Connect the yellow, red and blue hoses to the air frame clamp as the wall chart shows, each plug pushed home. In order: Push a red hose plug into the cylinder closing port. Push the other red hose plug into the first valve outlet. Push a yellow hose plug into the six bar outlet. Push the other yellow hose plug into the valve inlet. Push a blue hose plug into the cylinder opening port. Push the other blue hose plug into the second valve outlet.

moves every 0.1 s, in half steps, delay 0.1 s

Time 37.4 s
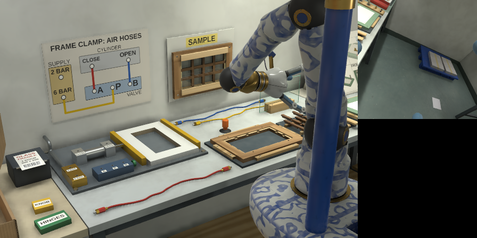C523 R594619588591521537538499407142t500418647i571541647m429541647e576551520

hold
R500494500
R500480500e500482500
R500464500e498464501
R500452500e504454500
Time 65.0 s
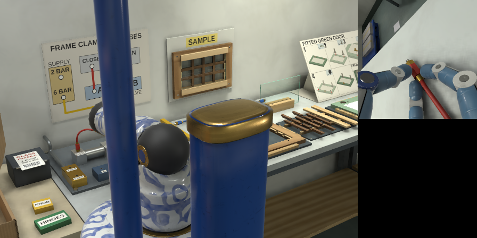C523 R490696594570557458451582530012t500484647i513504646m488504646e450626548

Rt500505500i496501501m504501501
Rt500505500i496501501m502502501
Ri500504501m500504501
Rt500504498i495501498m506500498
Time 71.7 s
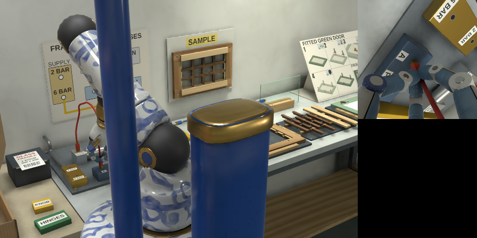C523 R433680593477594527437465569001t500495644i510503646m491503646e443563521

hold
hold
R500510500
R500504500
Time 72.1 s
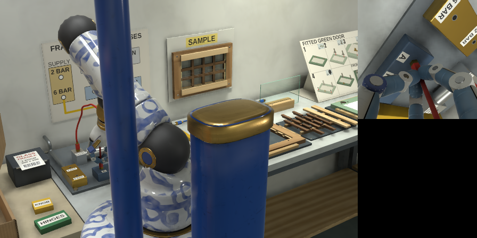C523 R433681593477593527438465570001t500496643i510503646m491503646e443563521

R498496501
R498492501
R500492500i490497495
hold
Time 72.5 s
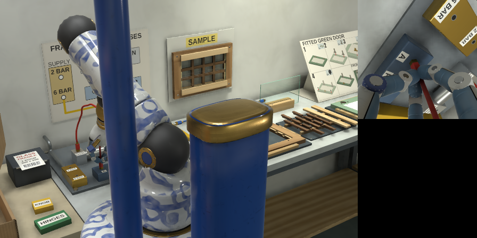C523 R433680593477594526437466570001t500495644i510502646m491502646e443563521

hold
hold
R500500500
hold
hold
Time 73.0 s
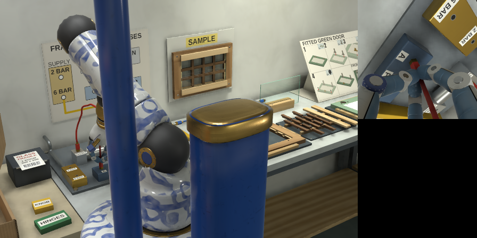C523 R433680593477594526437465570000t500495644i509502646m491501646e443563521

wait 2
Rt500499500i494500497m507500497
Rt500493501i501504499m500504499
Rt500487502i507507501m494508500
Rt500487502i508508501m492508500
Ri508507501m492508501
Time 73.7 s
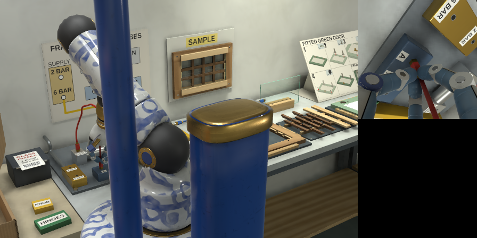C523 R433680593477594526437465570011t500486646i512506646m488506645e443563521

Ri504503501m496503501
hold
hold
R500498500i499500500
R500496500
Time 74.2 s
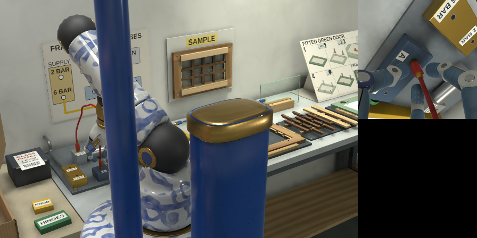C523 R433680593477594526437465570025t500480646i518510647m483510647e443563521

hold
R499498498
R505494492498500501500
R511490487498500504500
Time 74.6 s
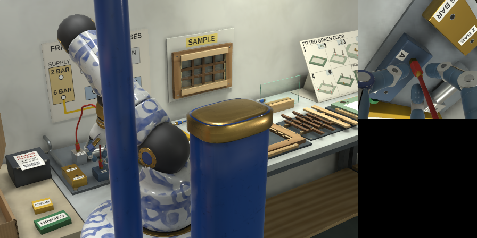C523 R433679592477594526437465570024t500480646i517510647m483510647e443562520

R520484479497500507500
R527478472496500509500
R532472471495500510500
R535470477495500510500t500498500i502501500m498501500
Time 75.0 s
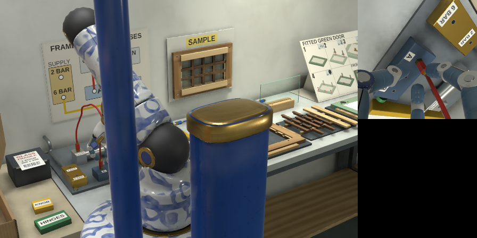C523 R437675587472593524439464571024t500480646i517510647m483510647e450556519

R539468483493498511500t500494500i505502500m495503500
R544464492491498512500t500495500
R555456502490500515500
R566446512489500521500e547488516
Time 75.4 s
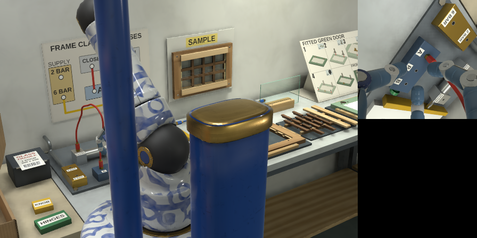C523 R446668585464591519442462572034t500475646i521512647m479513647e459550519

R577438519487498524500e553496526
R584436519486498527500e558502535
R595444522484498528500
R602456522484498528500
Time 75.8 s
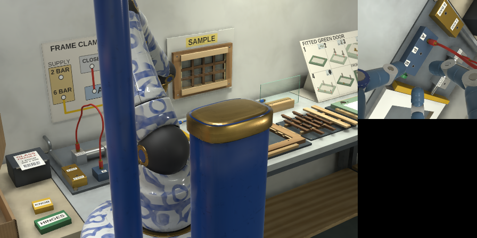C523 R462654588448585511449459575035t500475646i522512647m478513647e471550526

R609482525484498528500
R611506524484500528500
R606532525486500527500
R600548522488498526500e591598576
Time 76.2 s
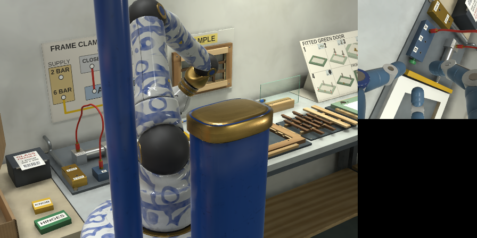C523 R485651593433574501456459580035t500475646i522512647m478513647e489562542

R589554519488498526500e589604563
R576552517490500522500e585596544
R561544512493500519500
R545532508494500513500
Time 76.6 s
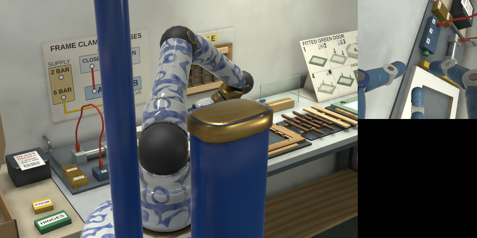C523 R502661597421561494462459583035t500475646i522512647m478513647e506583552

R526518505497502507500
R508508502
R500502500
hold
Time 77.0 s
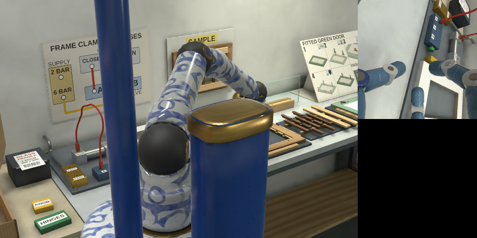C523 R507665598418557493464459584035t500475646i522512647m478513647e511587553

hold
B500498501
B501494503
B501489505
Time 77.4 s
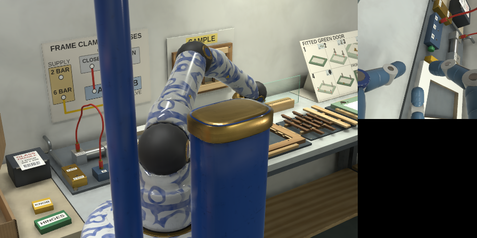C523 R507664599419558493464459584035t500475646i522512647m478513647e511587554

B502483508
B503478511
B503473513
B503469515
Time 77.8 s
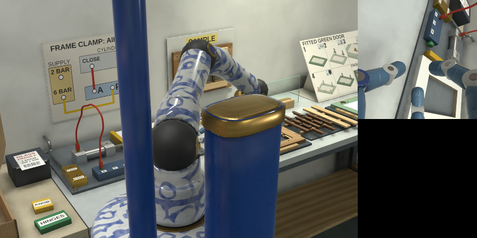C523 R510665605419558490461459583035t500475646i522512647m478513647e515587560

B504464517
B505460519
B506456521
B506453522
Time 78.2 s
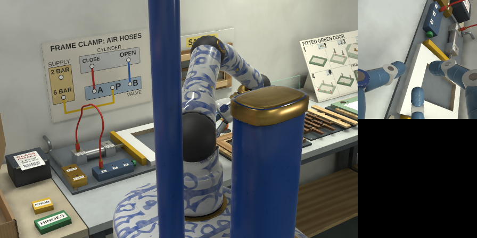C523 R515665616419558486457459580035t500475646i522512647m478513647e523587571

B507450524
B507447526
B507445527
B507443527
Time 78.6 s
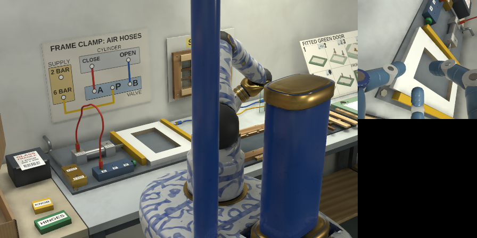C523 R520665632421558480451459577035t500475646i522512647m478513647e531587588

B508442527
B508441528
B508441529
B508441529
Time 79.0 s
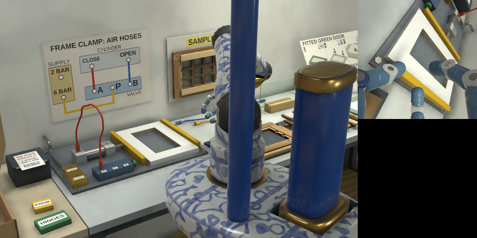C523 R525665650423558473444459572035t500475646i522512647m478513647e540587607

B507441528
B507442527
B507444526
B507446526
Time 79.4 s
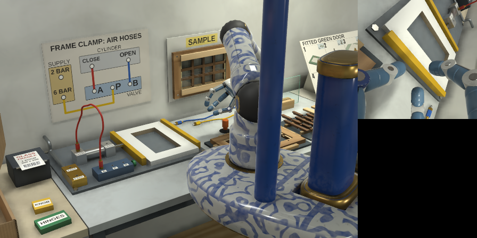C523 R529665668425558467439459568035t500475646i522512647m478513647e547587626

B507449525
B506452523
B506455522
B505458520
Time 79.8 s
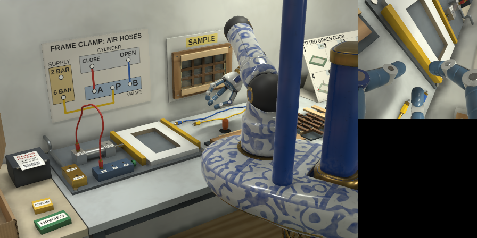C523 R530665683428558462434459563035t500475646i522512647m478513647e551587643

B505462518
B504467516
B503472514
B503476511
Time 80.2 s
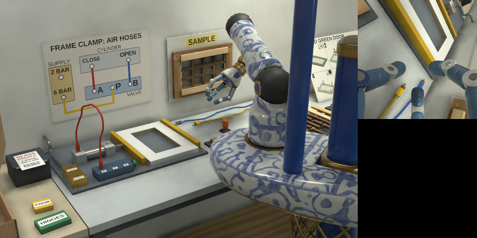C523 R530665694430558458431459560035t500475646i522512647m478513647e553587655

B502481509
B501487506
B501492504
hold
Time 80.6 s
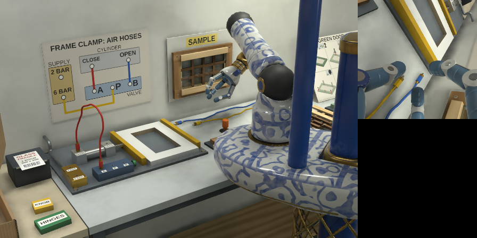C523 R530664699431558457430459558035t500475646i522512647m478513647e554587660

hold
hold
hold
hold
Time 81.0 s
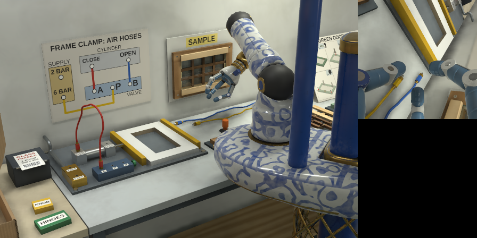C523 R530665699431558457430459558035t500475646i522512647m478513647e554587660

hold
R499500503
R494508513
R491518527
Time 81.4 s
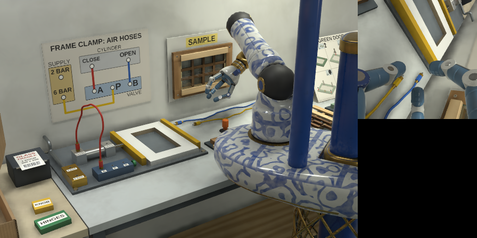C523 R530665700431558457430459558035t500475646i522512647m478513647e554589660

R484526540
R481534546500500500500
R477546547501498502500
R477556542
